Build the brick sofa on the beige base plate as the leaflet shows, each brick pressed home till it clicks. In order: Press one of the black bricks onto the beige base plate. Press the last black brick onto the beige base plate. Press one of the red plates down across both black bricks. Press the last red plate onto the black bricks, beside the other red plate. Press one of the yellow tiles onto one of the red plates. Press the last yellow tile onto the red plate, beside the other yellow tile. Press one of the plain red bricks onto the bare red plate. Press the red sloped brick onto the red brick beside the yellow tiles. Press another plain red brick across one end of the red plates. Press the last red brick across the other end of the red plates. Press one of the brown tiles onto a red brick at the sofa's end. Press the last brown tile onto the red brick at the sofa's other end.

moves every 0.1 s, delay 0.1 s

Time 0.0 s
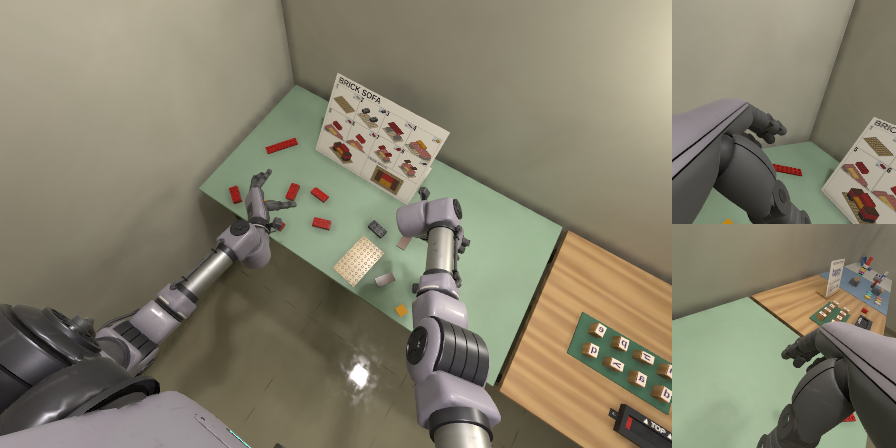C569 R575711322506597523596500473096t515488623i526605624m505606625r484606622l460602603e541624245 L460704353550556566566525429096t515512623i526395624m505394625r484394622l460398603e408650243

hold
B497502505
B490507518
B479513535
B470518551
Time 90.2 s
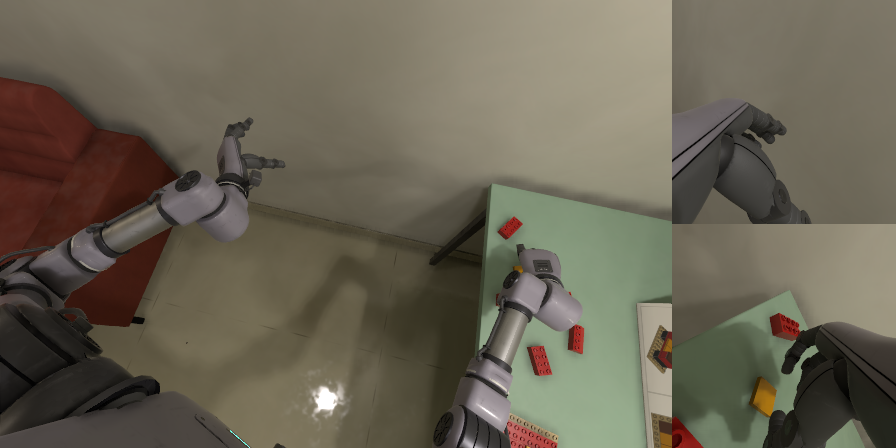C569 R626706295540591505505492600025t515519609i523574610m505543574r489540566l473538559e553646212 L460649353550556566566525429096t515512623i526394624m505394625r484394622l460398603e379626266

R500513500
R500507500
hold
hold
Rt501504500i500497500
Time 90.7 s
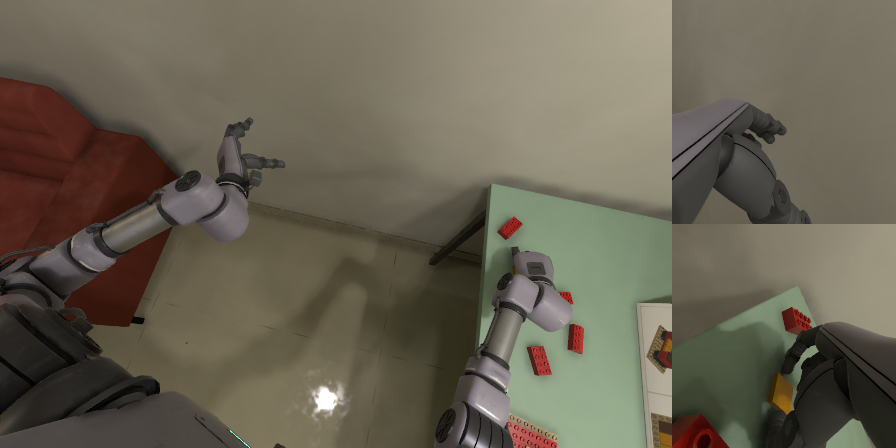C569 R626711296541591505505492600025t515519608i523574610m505543574r489540566l473538559e554645213 L460649353550556566566525429096t515512623i526394624m505394625r484394622l460398603e379626266

Rt501505500i500495500
hold
Ri499495500
Ri499495500
Rt500502500
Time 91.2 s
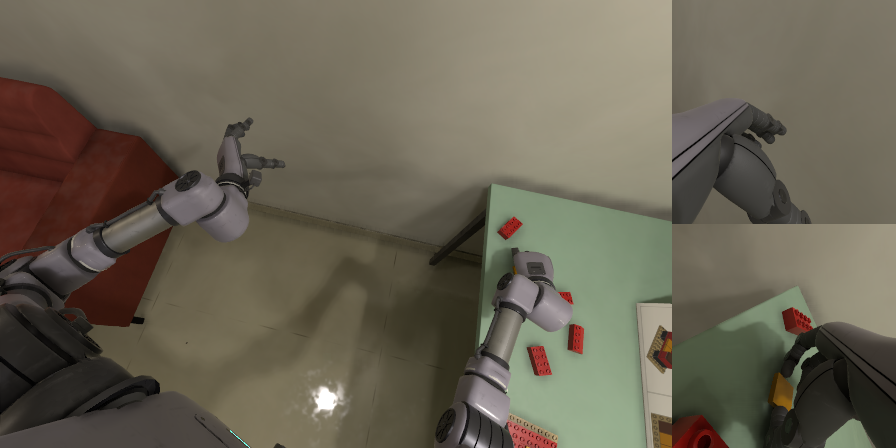C569 R626711296541591506505492600018t515523608i523569609m505543574r489540566l473538559e554645213 L460649353550556566566525429096t515512623i526394624m505394625r484394622l460398603e379626266

Rt500500501i500500501
Rt500501500i500499499m500500499
Rt501502499i500497498m500500497r500500497l500500497
R500502499
R500499499t501503500i500495499m500500497r500500497
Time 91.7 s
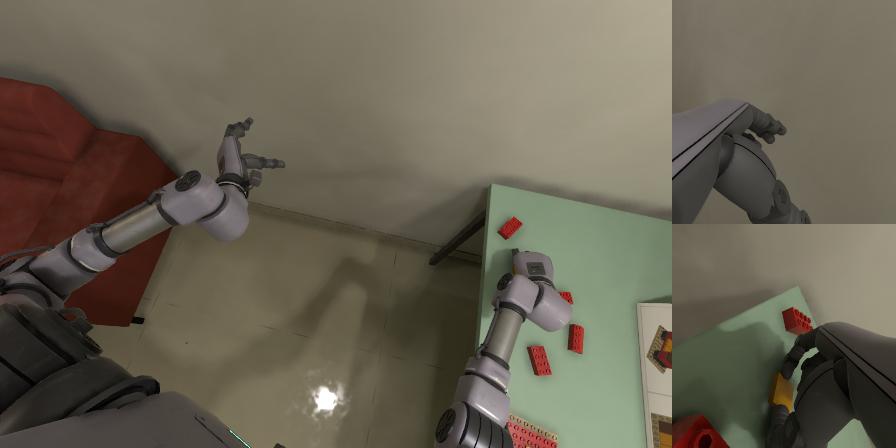C569 R626711296541591506505492600015t515525608i523566609m505543572r489540564l473538558e554645213 L460649353550556566566525429096t515512623i526394624m505394625r484394622l460398603e379626266

R499493499m500500497r500500497l500500498
R500487500t500502500i500496500m500500497l500500498
R500481500t500501499i500498499m500500497r500501498
R500480500i500498499l500501499
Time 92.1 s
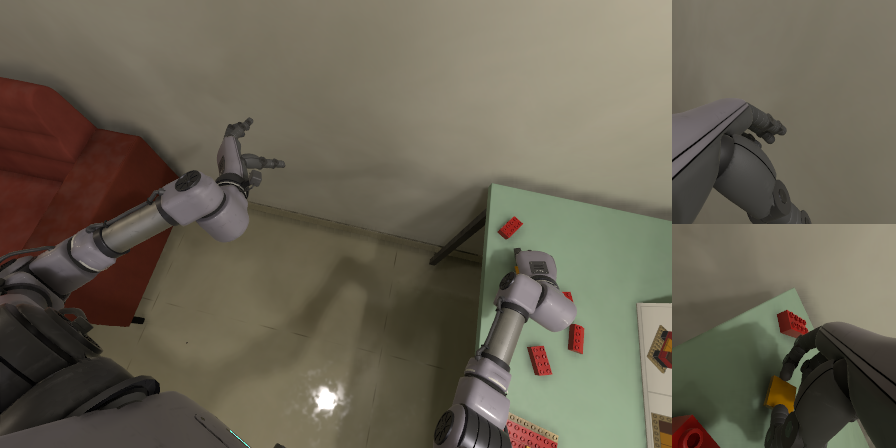C569 R626707295541591505505492600015t515525609i523565610m505543568r489540561l473538555e554646212 L460649353550556566566525429096t515512623i526394624m505394625r484394622l460398603e379626266

R500483500
R500488500
hold
hold
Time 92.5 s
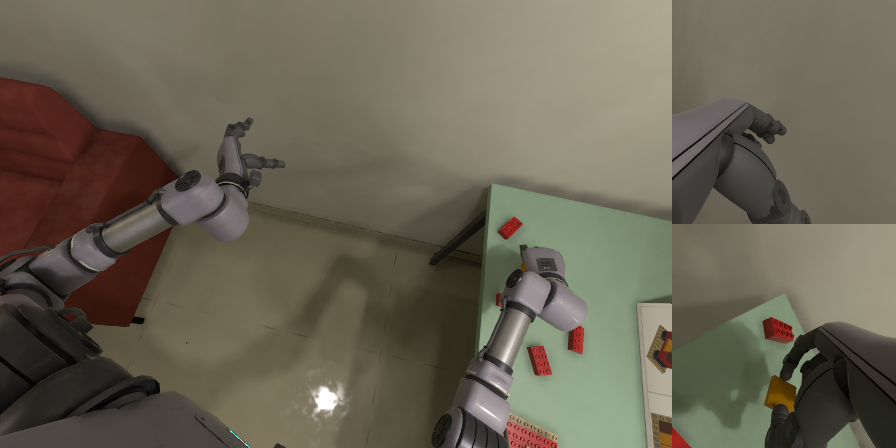C569 R626701295541591505505492600015t515525608i523565609m505543567r488541560l473539554e553647211 L460649353550556566566525429096t515512623i526394624m505394625r484394622l460398603e379626266

hold
R497496490500501501500
R494493477499503502500
R489493460499506504500
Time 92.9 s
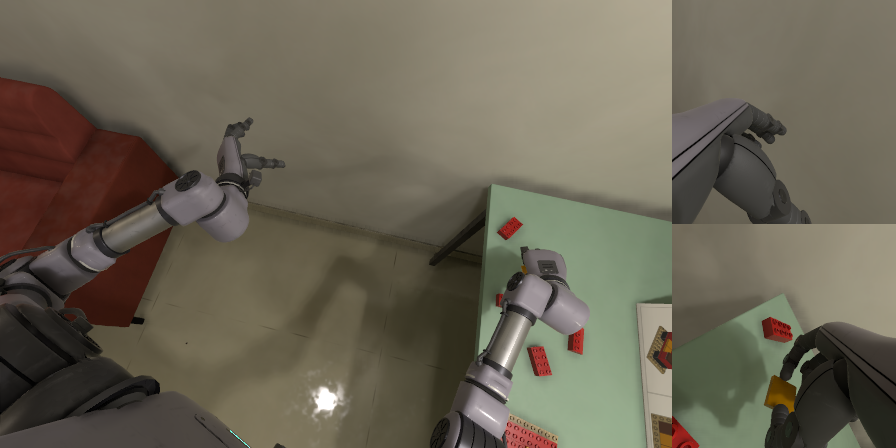C568 R625700292540592505506492599015t515525608i523565609m505543567r488541560l473539554e552647209 L460649353550556566566525429096t515512623i526394624m505394625r484394622l460398603e379626266

R486492448499508506500
R484492439500509507500
R483492434500509507500t500502499
R482493433500510507500t500503499i500496499
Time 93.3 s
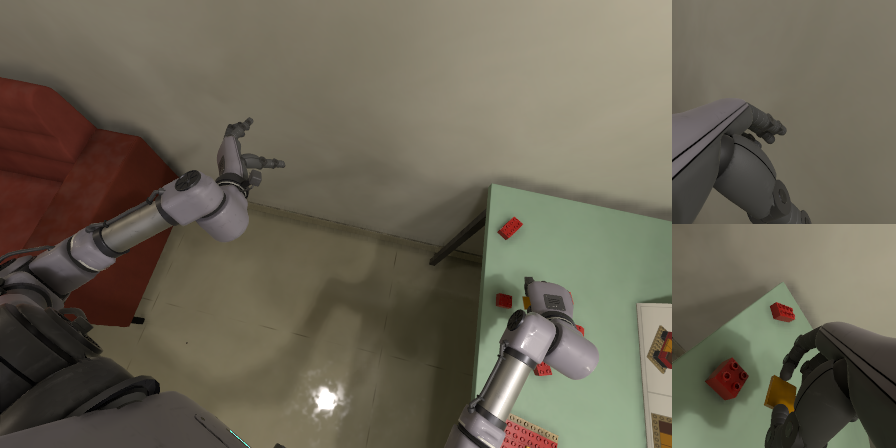C569 R619696270532595500518493598015t515525608i523565609m505543567r488541560l473539554e546653191 L460649353550556566566525429096t515512623i526394624m505394625r484394622l460398603e379626266

R482493432500510508500t500504499m500501499r500501499l500500499
R483495433500510508500i500495498m500501498r500501498
R483496432500510508500
R482497432501510508500l500501499
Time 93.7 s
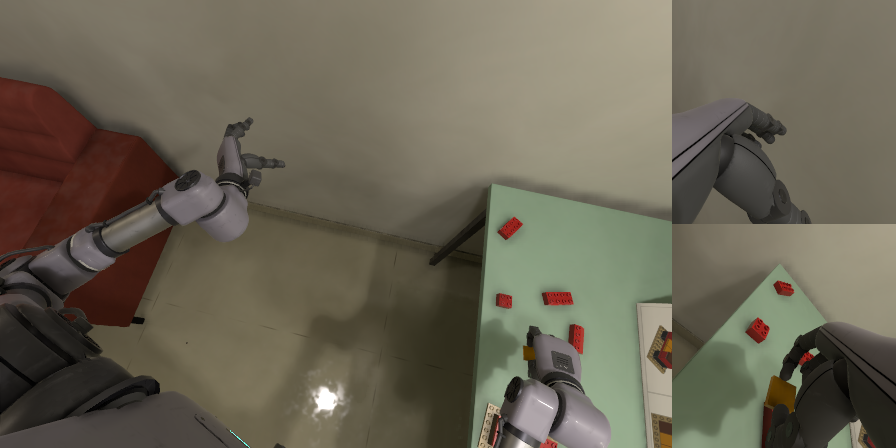C569 R611694241522597497533496594015t515525608i523565610m505544566r488542559l473539553e544653161 L460649353550556566565525429096t515512623i526394624m505394625r484394622l460398603e379626266

R482498431501510507500m500500499
R483500433501510507500
R484502436502510507500
R485505445502508506500
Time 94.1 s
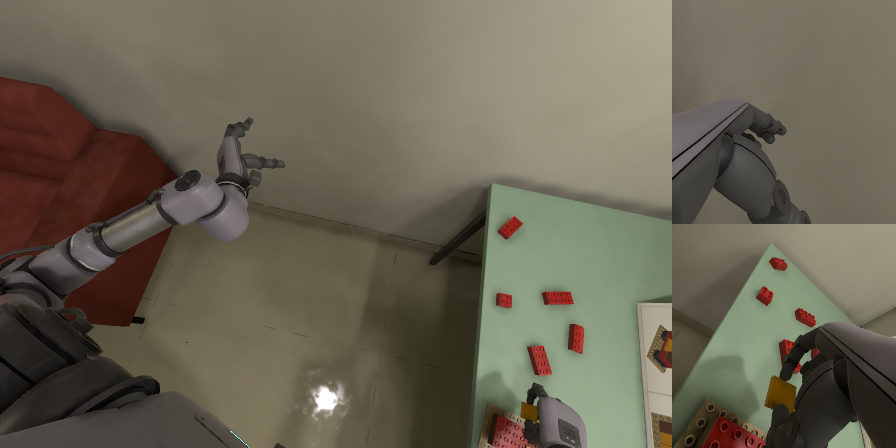C569 R604693213511599496547498588015t515525608i523565610m505544565r488542558l472540553e549635126 L460649353550556566565525429096t515512623i526394624m505394625r484394622l460398603e379626266

R488509458501506505500
R492513476501504504500
R496515490t501503499i500496499m500500501
R499510497t501502499i500497499m500500502r500500501l500499501
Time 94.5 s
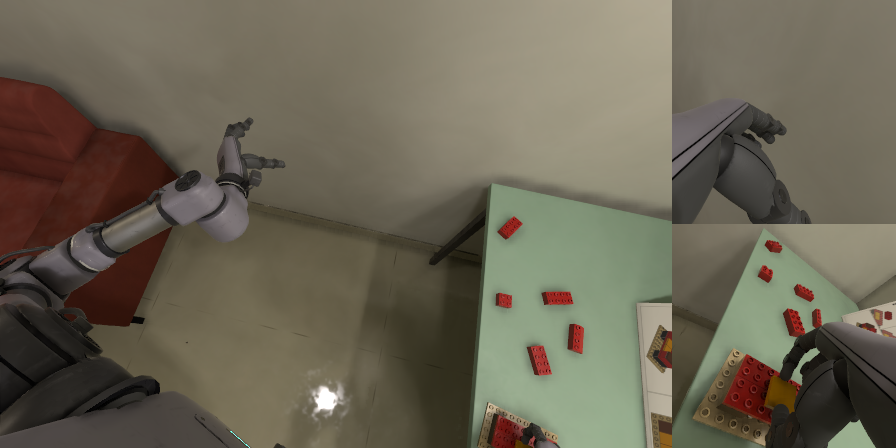C569 R599697197505600497553500585015t515525608i523565610m505544564r488542558l472540552e556615110 L460650353550556566566525429096t515512623i526394624m505394625r484394622l460398603e379626266

hold
Rm500500502r500499502l500499502
hold
R500501500
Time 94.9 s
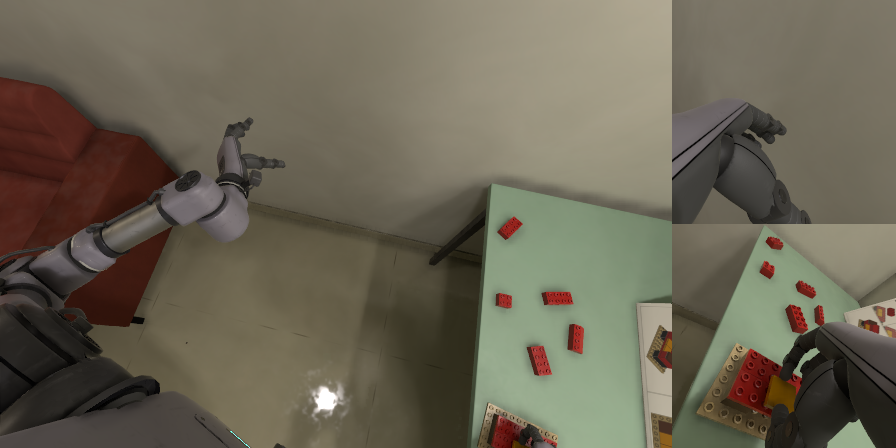C569 R599699197505600497553500585015t515525608i523565610m505544567r488541560l473539554e553617110 L460649353550556566566525429096t515512623i526394624m505394625r484394622l460398603e379626266

R500503500
R501504500
R501504500
R501504500
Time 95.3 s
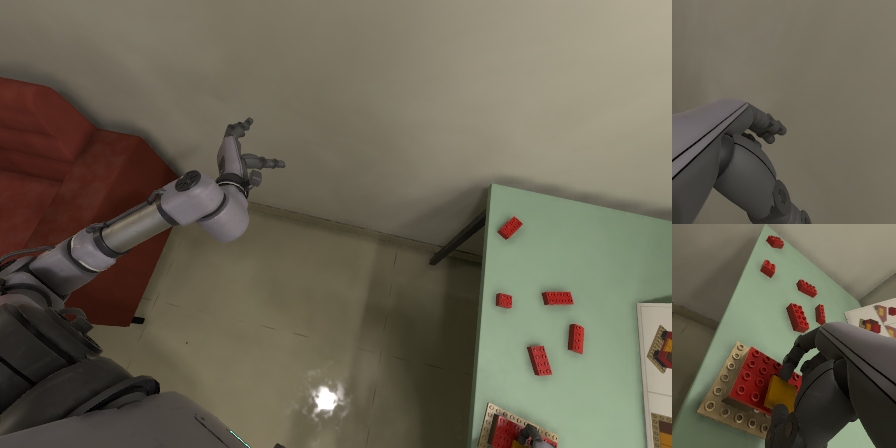C569 R599700197505600497553500585015t515525608i523565610m505544567r488541560l473539555e553618110 L460649353550556566566525429096t515512623i526394624m505394625r484394622l460398603e379626266

R500504500
R500503500
R500503500
R500503500
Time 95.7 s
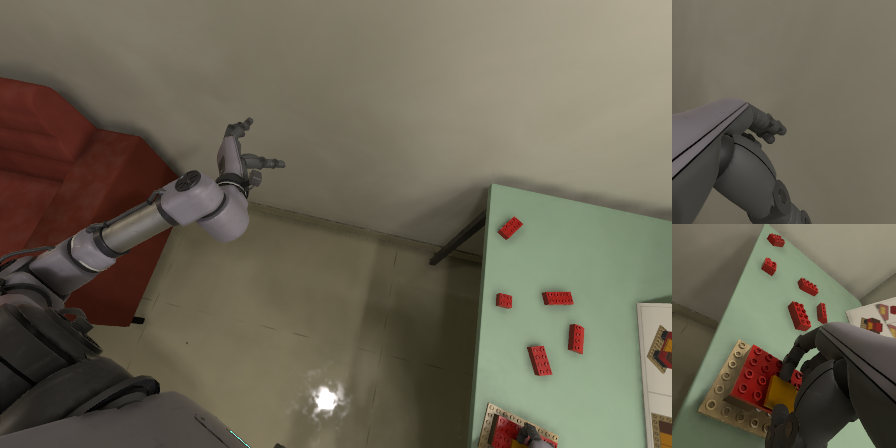C569 R599701197505600497553500585015t515525608i523565610m505544567r488541560l473539555e551620111 L460649353550556566566525429096t515512623i526394624m505394625r484394622l460398603e379626266

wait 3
R500500500t500501500i500499500
Rt500499500i500501500
R500499500
R500494499t500498500i500502500
R500490497t500497500i500504500m500500502r500500502l500500501
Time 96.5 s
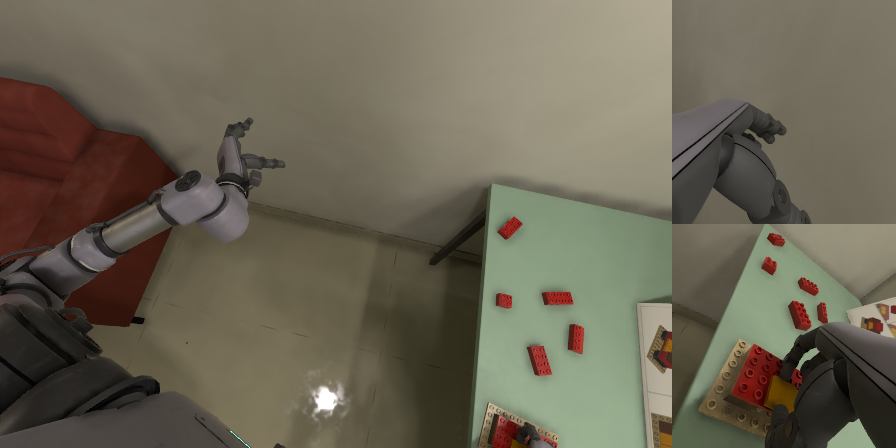C569 R599702197504600497553500585016t515524608i523566610m505544567r488541560l473539555e551620111 L460649353550556566566525429096t515512623i526394624m505394625r484394622l460398603e379626266

R498492490t500494501i501507500m500499504r500499504l500499503
R496498485t500496500m500499505r500499504l500499504
R495502486m500500504r500500503
R497504490m500500503r500500502l500500502
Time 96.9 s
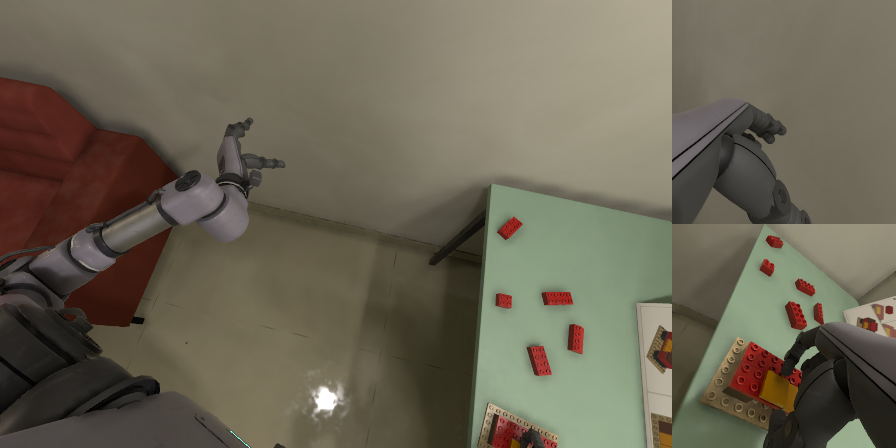C569 R598699193505600497553500585024t515519609i523572610m505543571r489540564l473538557e556612108 L460649353550556566566525429096t515512623i526394624m505394625r484394622l460398603e379626266

R499503495
Rr500500501
hold
hold
R498505499
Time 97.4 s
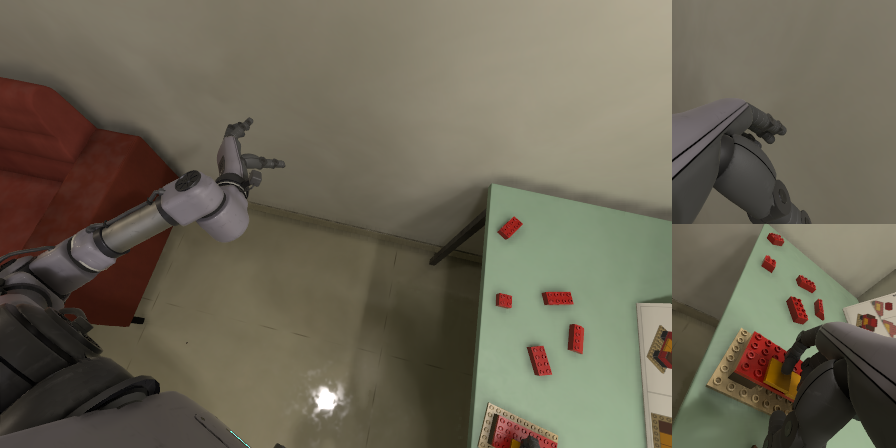C569 R598700191505600497553500585025t515519608i523573610m505543574r489540566l473538559e556610107 L460649353550556566566525429096t515512623i526394624m505394625r484394622l460398603e379626266

R495513499
R494516499
R495513498
R496511496i500503504
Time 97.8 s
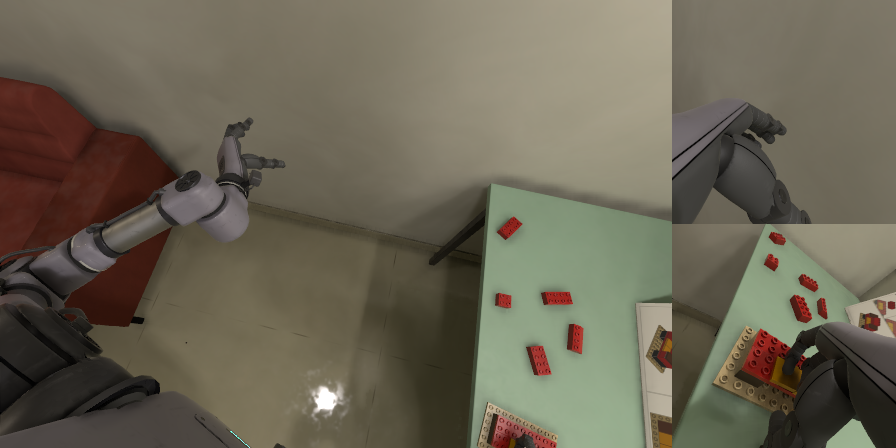C569 R597703191505600498553499585024t515519608i523571607m505543574r489540566l473538559e550615108 L460650353550556566566525429096t515512623i526394624m505394625r484394622l460398603e379626266

R495511496i500505505
R495512496i500505506
R494513495i500506507
R494513495i500507508
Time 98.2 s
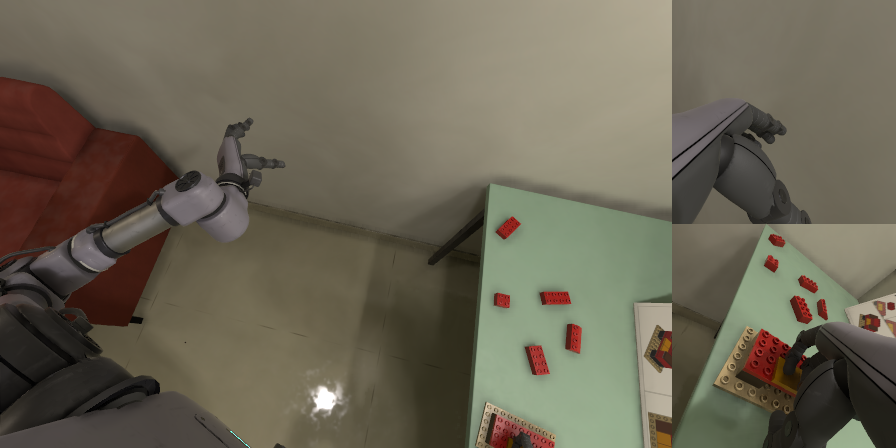C569 R596704191505600500553497585023t515519608i523570605m505543574r489540566l473538559e548616108 L460650353550556566566525429096t515512623i526394624m505394625r484394622l460398603e379626266

Ri500509509
Ri500510510
Ri501511510
Ri501511510
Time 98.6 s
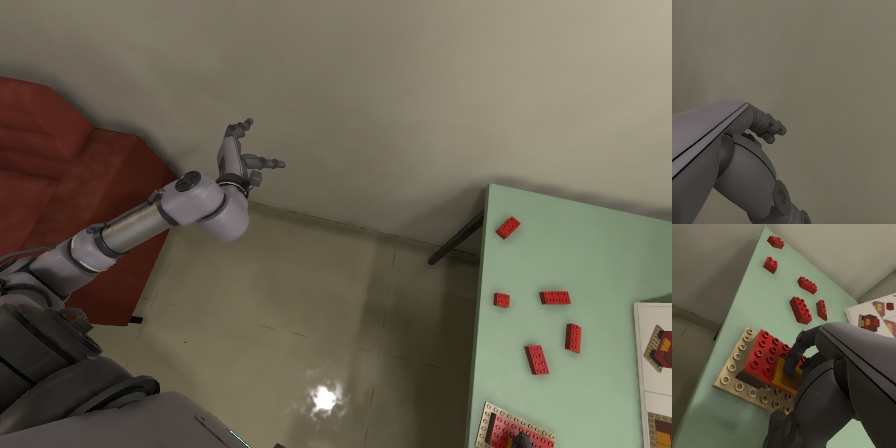C569 R596703192505600501553496585023t515519608i523570605m505543574r489540566l473538559e547617108 L460650352550556566566525429096t515512623i526394624m505394625r484394622l460398603e378626266

R496506496497500500500
R499494498499500500500i501512510
R501486500
R503485501499500500500
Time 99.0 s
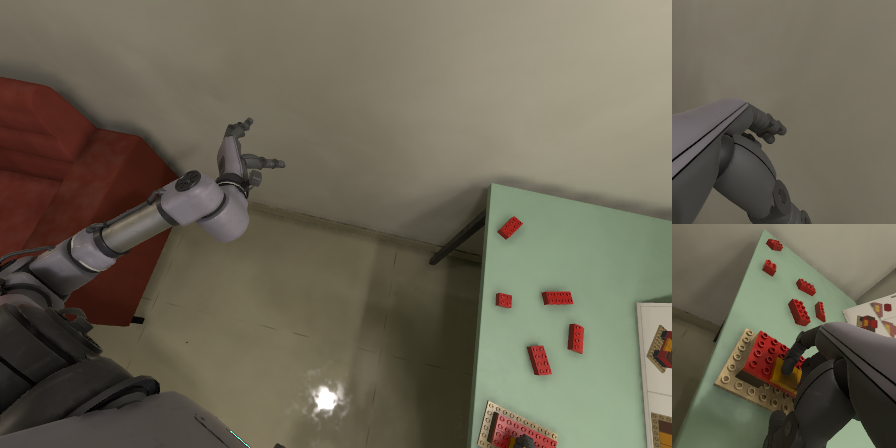C569 R596701191505600502553496584026t515519608i523576613m505543574r489540566l473538559e551613107 L459649353550556566566525429096t515512623i526394624m505394625r484394622l460398603e379626266

R502488501i500499499
Ri499494495
Ri499493495
hold
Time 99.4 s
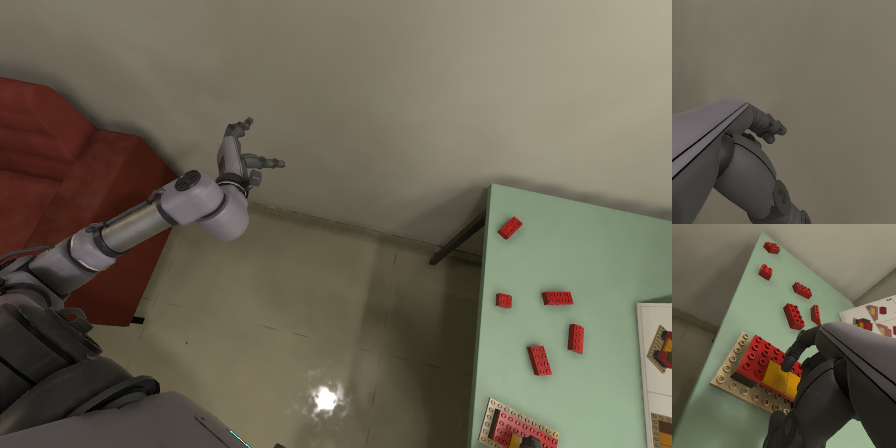C569 R597697191505600501554497584027t515519608i524577612m505543574r489540566l473538559e558607106 L460649353550556566566525429096t515512623i526394624m505394625r484394622l460398603e379626266

hold
Rt500500501i500500501m500500501
Rt500496508i500507509m500501512
Rt500485514i501519515m500514534
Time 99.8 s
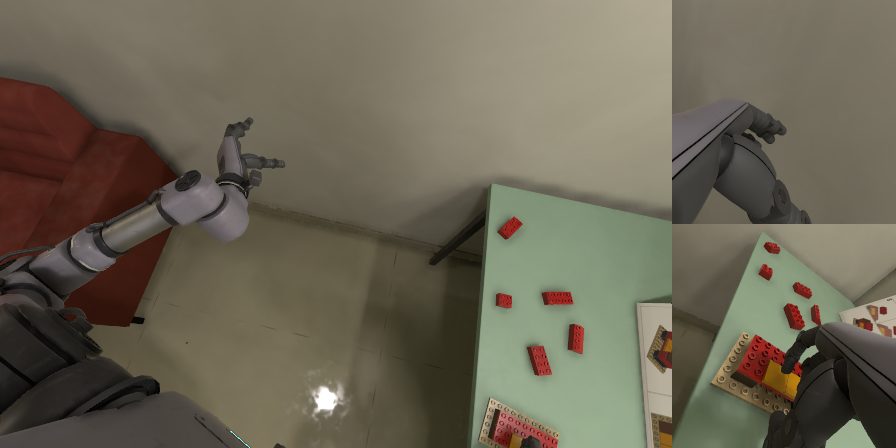C569 R597697191505600501553497584026t515519609i523575611m505543575r489540566l473538559e558607106 L460649353550556566566525429096t515512623i526394624m505394625r484394622l460398603e379626266

Rt500474513i502525512m500537546
Rt500476507i502520505m500557537
Rm500542518
Rt500494499i500505499m500526502
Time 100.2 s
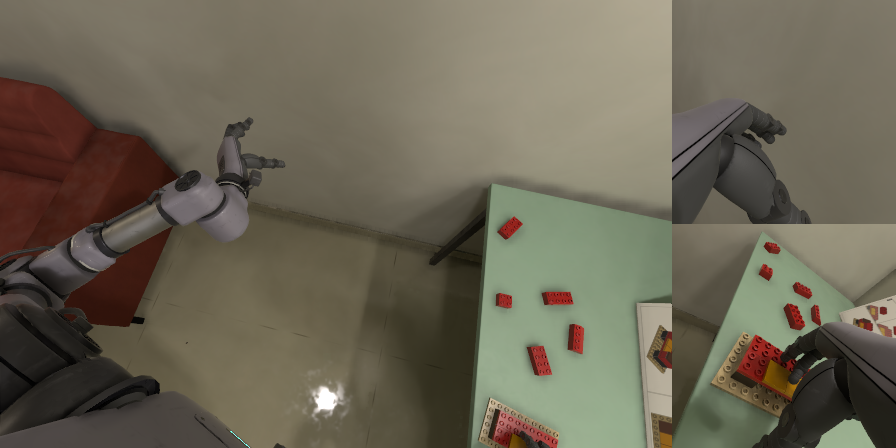C569 R597697191505600501553497584089t515492624i526603625m505588626r489540566l473538559e558607106 L460649353550556566566525429096t515512623i526394624m505394625r484394622l460398603e379626266

Rt500497499m500512499
hold
Rt500504501i500499500m500500499
R502494503501501498500t500508501i500496501m500494500
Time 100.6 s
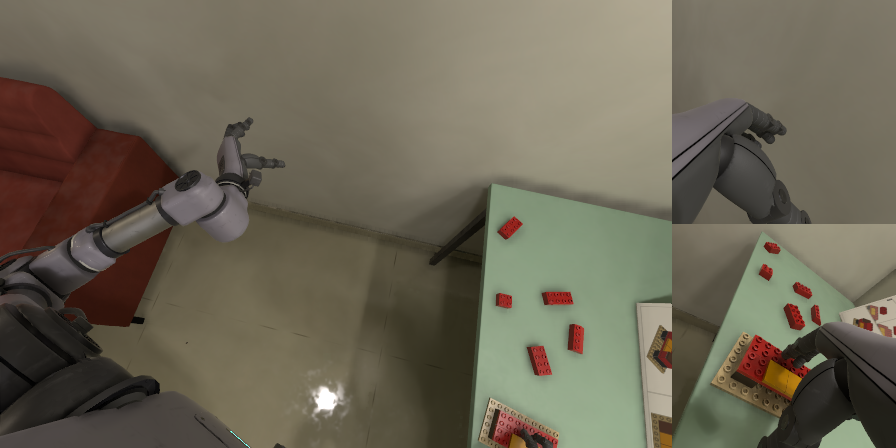C569 R597697191505600501553497584096t515488623i526606624m505606626r489540566l473538559e558607106 L460649353550556566566525429096t515512623i526394624m505394625r484394622l460398603e379626266

R505486509502503496500t500511501i499493501m500490500
R512481521505507493500t500506500i499491500m500489500
R520480535509512489500t500505500i499490500m500495500
R525485545511516488500t500504500i500496500m500496500
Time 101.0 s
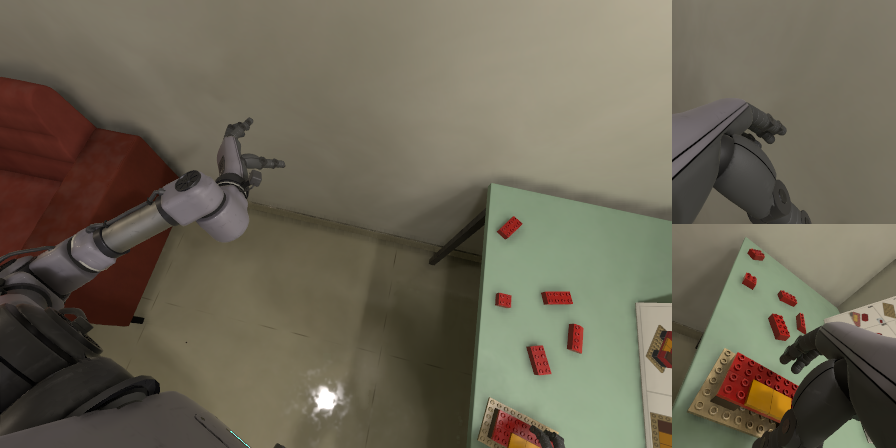C569 R601691198513599505559488580081t515499624i525596625m505594625r489540566l473538559e558608106 L460650353550556566566525429096t515512623i526394624m505394625r484394622l460398603e379626266

R529488553511519489500t500502500m500499500
R531492555510519492500t500507501i500498501m500496500r500500499l500500499
R533494556510519495500t500501500i500498500m500498500r500500501l500499500
R534496557508519499500t500504500i500499500r500499500
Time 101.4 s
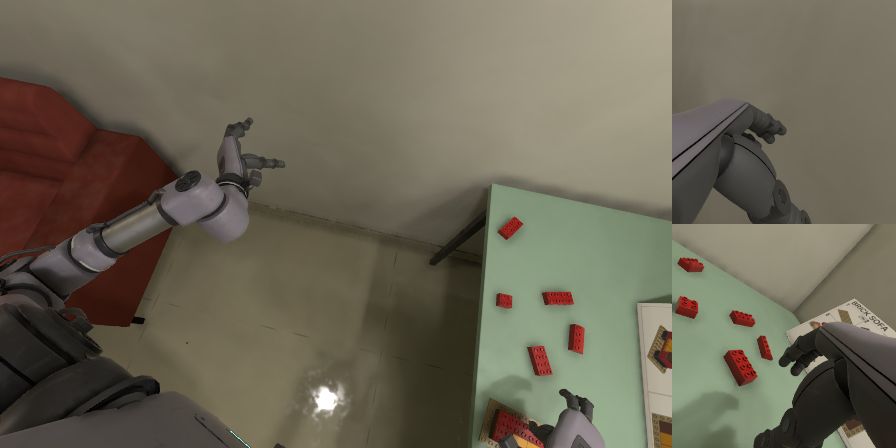C569 R614687220529595515575468558073t515504625i525592626m505591625r489540565l473538559e540637126 L459649353550556566566525429096t515512623i526394624m505394625r484394622l460398603e379626266

R535498558506519502500t500498500m500501500r500500501l500500501
R536500558504519506500i500499500
R536501558502519510500t500498500
R536503557500518513500
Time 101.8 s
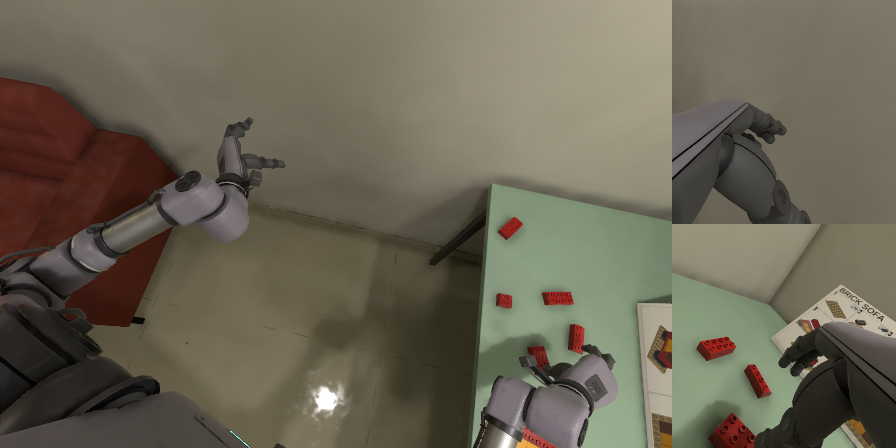C569 R628686244527595514589469532074t515503625i525591626m505591625r489540566l473538560e540654162 L459649353550556566566525429096t515512623i526394624m505394625r484394622l460398603e379626266

R535506556497518515500
R532509549495517515500
R527511542494514514500
R518512528494510511500
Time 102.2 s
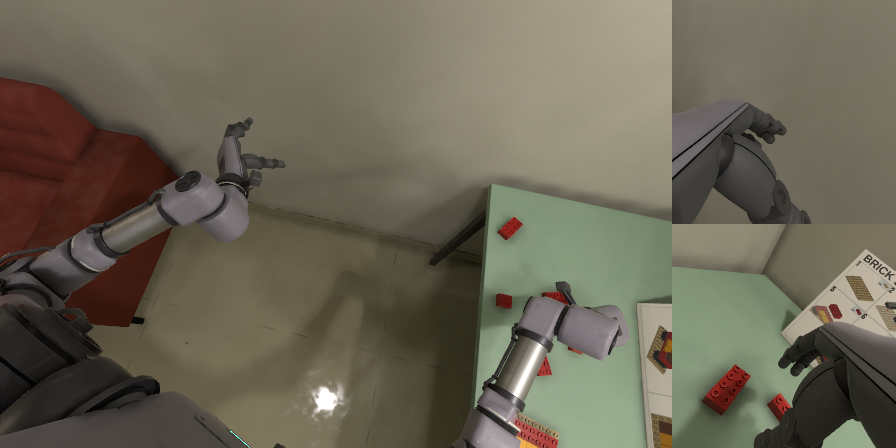C568 R642690267509599505599491509073t515503625i524591626m505591625r489540567l473538560e554650199 L460649353550556566566525429096t515512623i526394624m505394625r484394622l460398603e379626266

R510511515496506507500
R504509505
R501504501
R500501500
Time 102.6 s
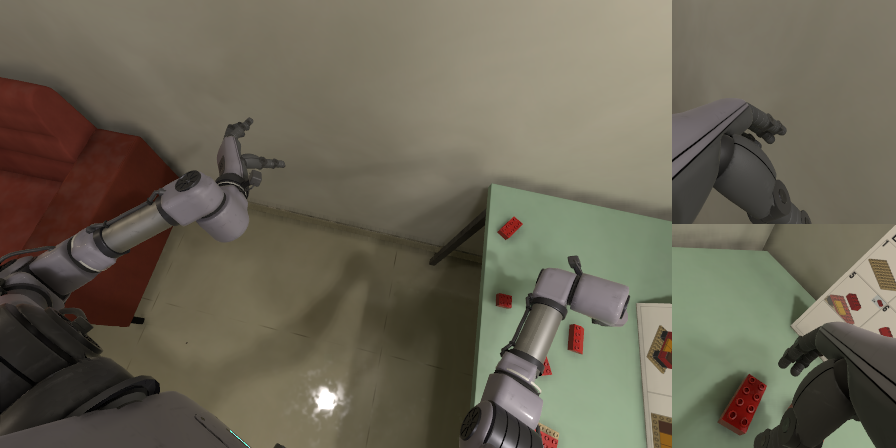C569 R645694273500600500600500502073t515503625i524591626m505591625r489540567l473538560e563642214 L460649353550556566566525429096t515512623i526394624m505394625r484394622l460398603e379626266

hold
hold
R500506505
R500514512
R500520514
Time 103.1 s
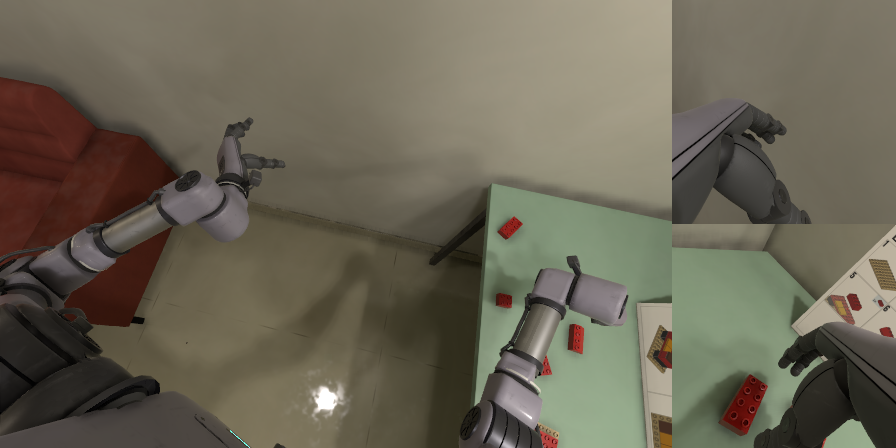C569 R645695273500600500600500502073t515503625i524591626m505591625r489540567l473538560e563641215 L460649353550556566566525429096t515512623i526394624m505394625r484394622l460398603e379626266

R500523511
R500521506500500500500
R500515502
R500509500
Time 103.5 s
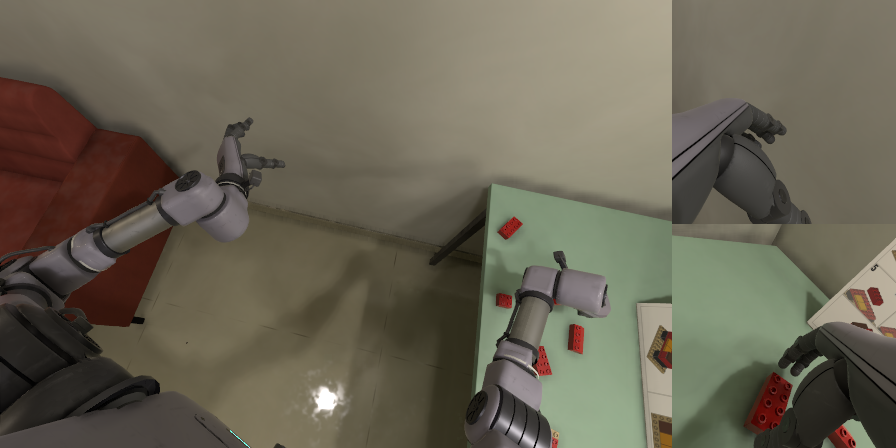C569 R645703278500600500600500502073t515503625i524591626m505591625r489540567l473538560e565637221 L460649353550556566566525429096t515512623i526394624m505394625r484394622l460398603e379626266

hold
hold
hold
hold
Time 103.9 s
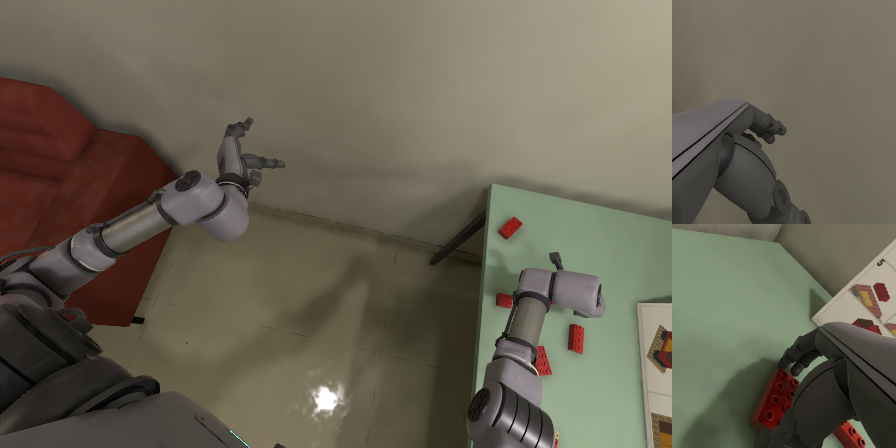C569 R645706278500600500600500502073t515503625i524591626m505591625r489540567l473538560e565637221 L460649353550556566566525429096t515512623i526394624m505394625r484394622l460398603e379626266

Rt500502500i500499500m500498500
Rt500504500i500496500m500495500
Rt500504500
Rt500504500i500496500m500495500
Rt500504500i500496500m500495500
Rt500504500i500496500m500495500
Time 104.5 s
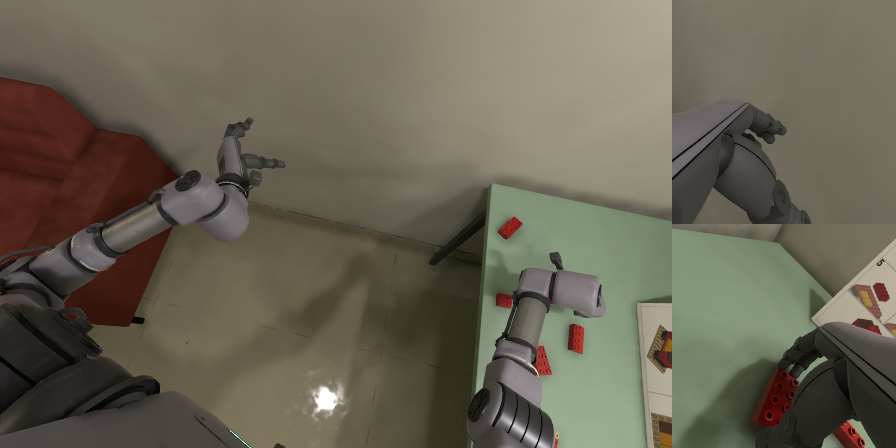C569 R645706278500600500600500502065t515507625i524587626m505586625r489540567l473538560e565637221 L460649353550556566566525429096t515512623i526394624m505394625r484394622l460398603e379626266

Rt500499500i500496500m500499500
Rt500501500i500500499m500499500
Rt501519498i500493499m500492498r500500498l500500498
Rt502535494i499486499m500484497r500500497
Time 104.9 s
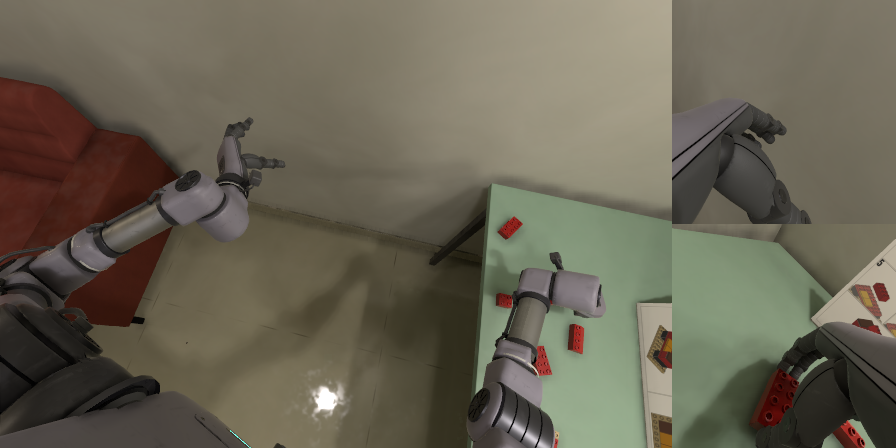C569 R645706278500600500600500502062t515507624i524583625m505584625r489540567l473538560e565637221 L460649353550556566566525429096t515512623i526394624m505394625r484394622l460398603e379626266

R500498500t503542490i498480498m500479495r500500497l500500497
R500493500r500500497
R500487500t504542489i498477497m500476494r500500497l500500498
R500482500m500477494r500500497l500500498
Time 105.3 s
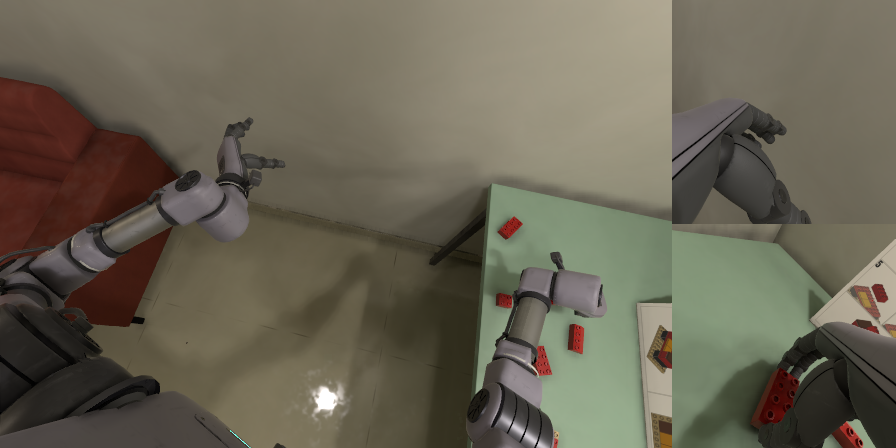C569 R645704278500600500600500502058t514511624i524583625m505583625r489540563l473538557e565637221 L460649353550556566566525429096t515512623i526394624m505394625r484394622l460398603e379626266

R500480500i498478496r500500497l500500498
R500483500
R500488500t505543488r500501497l500501498
R500494500
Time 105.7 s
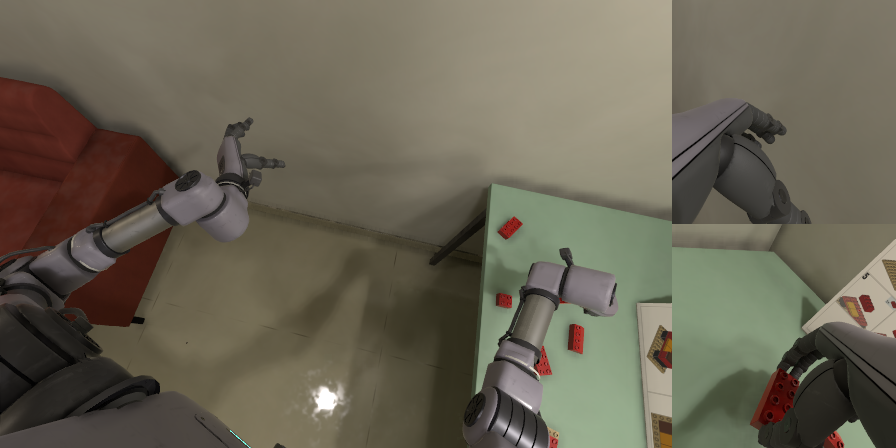C569 R645697278500600500600500502057t514510625i524582625m505582625r489540559l473538555e564638219 L460649353550556566566525429096t515512623i526394624m505394625r484394622l460398603e379626266

hold
Rr500501498l500501498
R500500500
R498499497
R494496489500502500500
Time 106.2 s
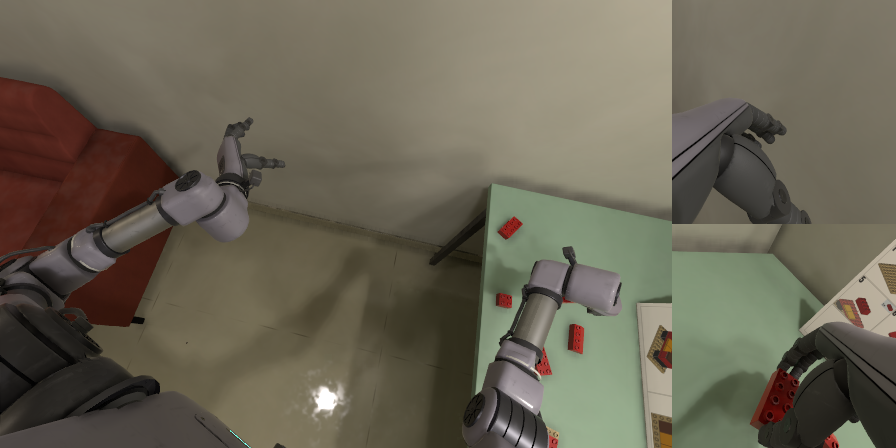C569 R645695278500600500600500502057t514510624i524582625m505582625r488542556l472539552e564639219 L460649353550556566566525429096t515512623i526394624m505394625r484394622l460398603e379626266

R488494478500504500500
R481493464500507500500
R475492452500509500500
R471493445500510501500
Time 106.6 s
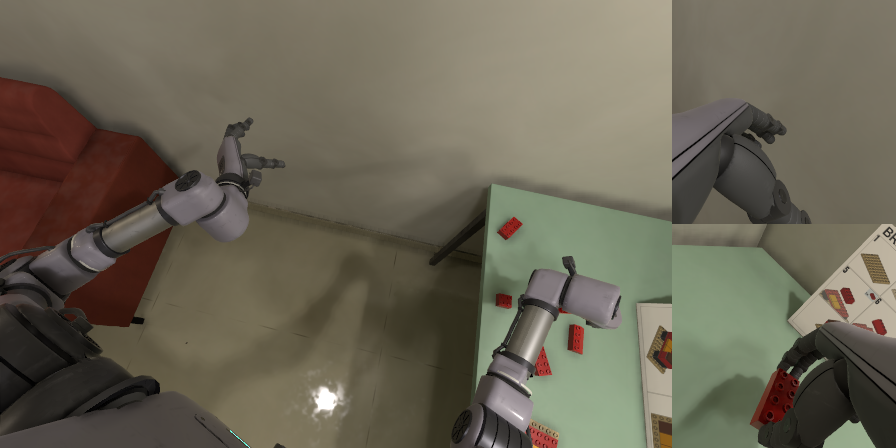C568 R640693269500600500600500496057t514510624i524582625m505582625r488542556l472539551e559645211 L460649353550556566566525429096t515512623i526394624m505394625r484394622l460398603e379626266

R469493442500511501500
R469493442500511501500
R470495442500511501500
R469496441499511500500
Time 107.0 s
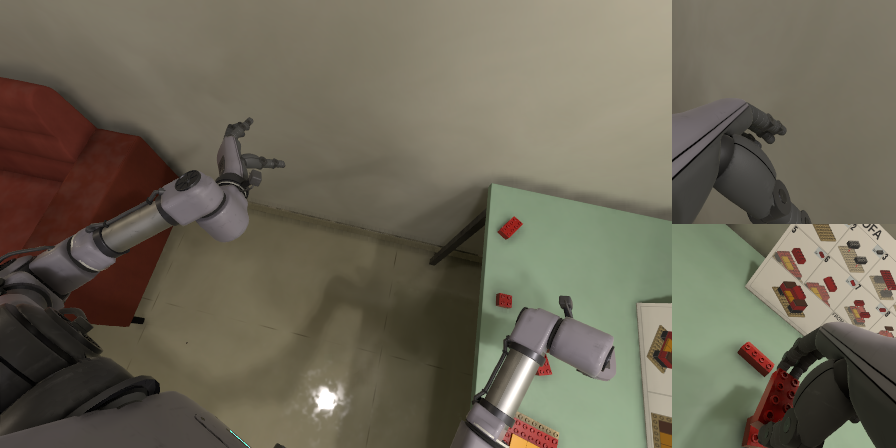C569 R628689245500600501598500481057t514510624i524582625m505582625r488542556l472539551e548653190 L460649353550556566566525429096t515512623i526394624m505394625r484394622l460398603e379626266

R469497440499511500500
R469500441500511501500
R471503445500511501500
R477507455499509500500
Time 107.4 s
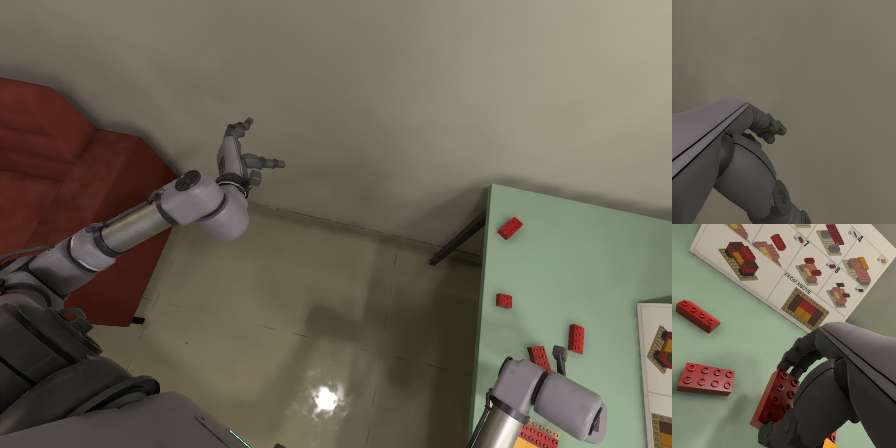C569 R615688220500600502594500466057t514510624i524582625m505582625r488542556l472539551e539655167 L460649353550556566566525429096t515512623i526394624m505394625r484394622l460398603e379626266

R483511468500506500500
R490514482500503501500
R496513493
R500508499499501500500t506543488r500501500l500501499
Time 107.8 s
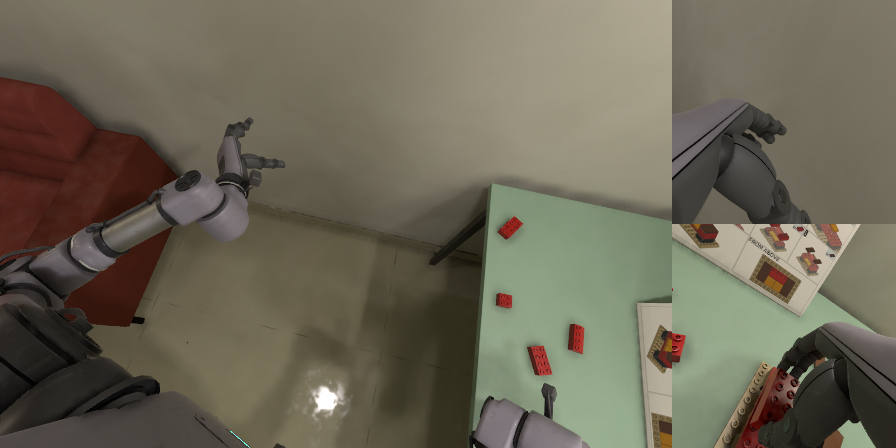C569 R607692206500600502590501457057t514510624i524582625m505582625r488542556l472539551e533652153 L459650353550556566566525429096t515512623i526394624m505394625r484394622l460398603e379626266

R500503500
R500500500500500500500
hold
hold
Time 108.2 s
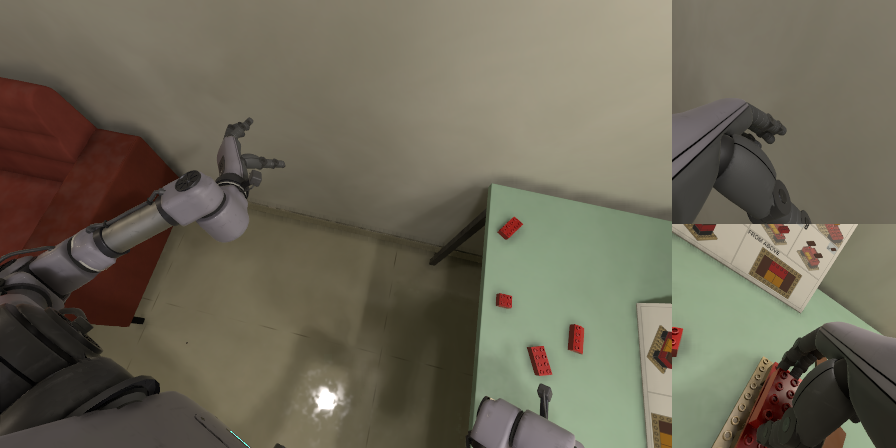C569 R607694205500600501590500456057t516510625i524582625m505582625r488543556l472540550e532652153 L460649353550556566566525429096t515512623i526394624m505394625r484394622l460398603e379626266

R500502500499498500500
R500505499499497500500
R499506499
R500505499500499500500
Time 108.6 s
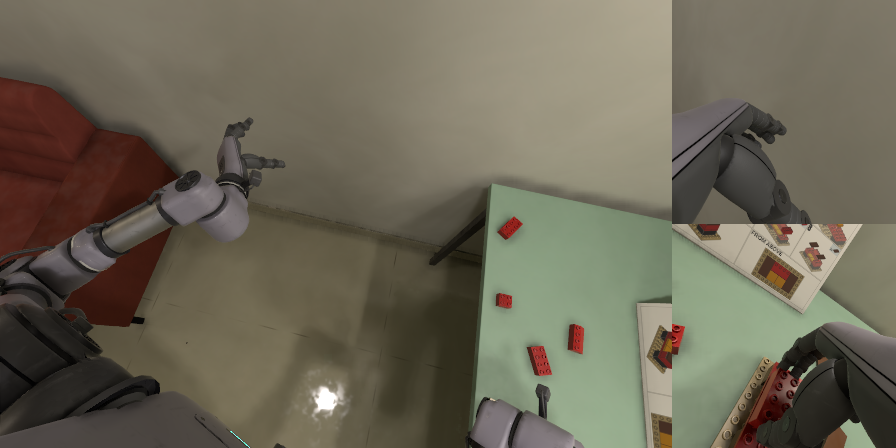C569 R607695205500600500591500458057t516510625i524582625m505582625r488543556l472540550e532652152 L460649353550556566566525429096t515512623i526394624m505394625r484394622l460398603e379626266

R500503500
R500502500
R499503500
R499503500
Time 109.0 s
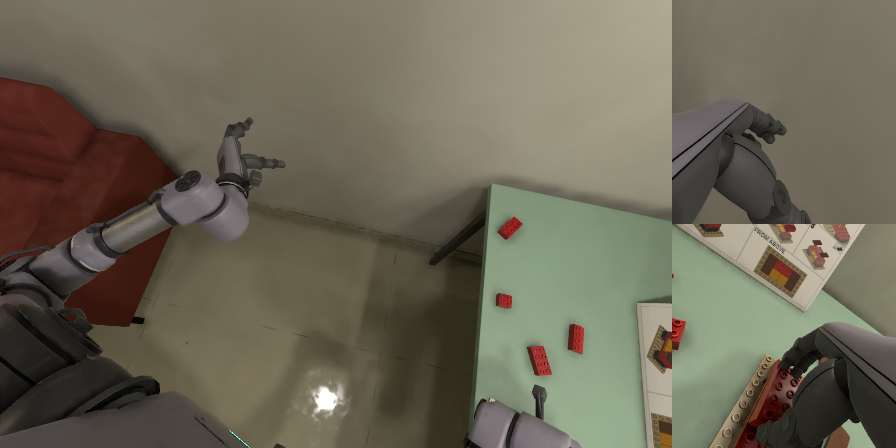C569 R607697205500600500591500459057t516510625i524582625m505582625r488543556l472540550e531651152 L460649353550556566566525429096t515512623i526394624m505394625r484394622l460398603e379626266

hold
hold
R499504499t503543488
R497509499
R496512498
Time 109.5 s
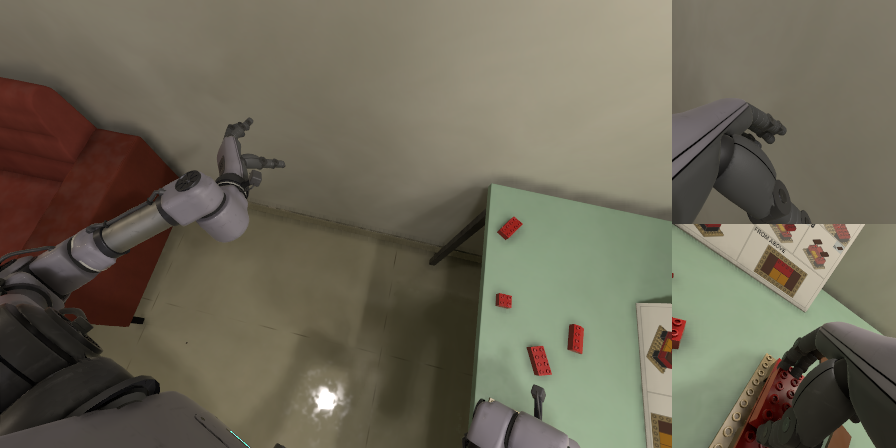C569 R607697205500600500591500459057t516510624i524582625m505582625r488543556l472540550e531651152 L460650353550556566566525429096t515512623i526394624m505394625r484394622l460398603e379626266

R495514498
R495514498
R494515498
R493516498499500501500
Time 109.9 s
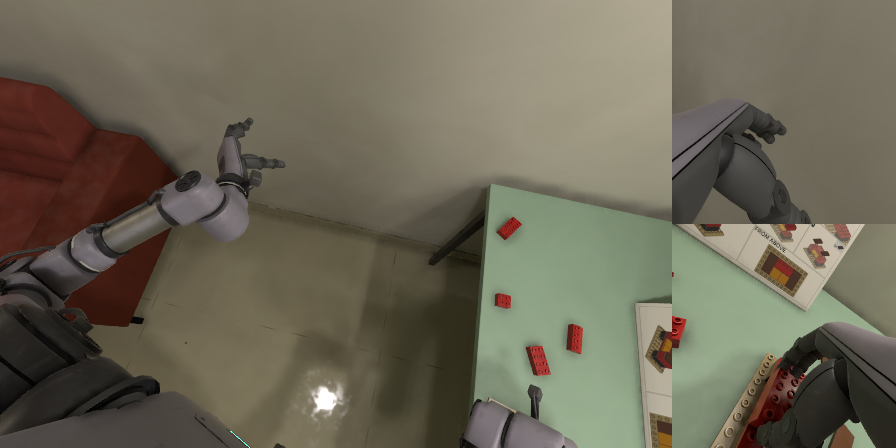C569 R607698205501600501591499459057t516510624i524582625m505582625r488543556l472540550e530651152 L460650353550556566566525429096t515512623i526394624m505394625r484394622l460398603e379626266

R493517498
R493517497
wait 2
R496509499500500501500t501523497i499489499m500489498
R499502500500500500500t500501500i500500501m500499500
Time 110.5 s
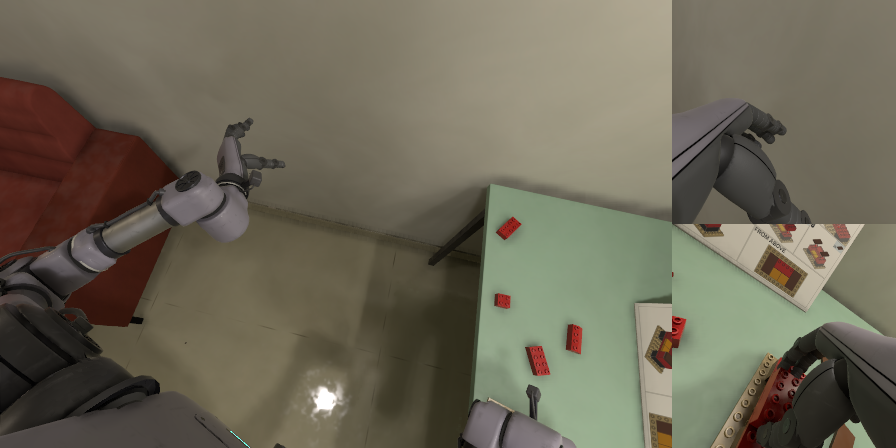C569 R607699205502600501591499459057t516510624i524582625m505581624r488543556l472540550e529651152 L460650353550556566566525429096t515512623i526394624m505394625r484394622l460398603e379626266

R500501501t500499500i500501500m500500501
Rm500501500
Rt501500500i500500499
Rt501500500i500501500m500501500
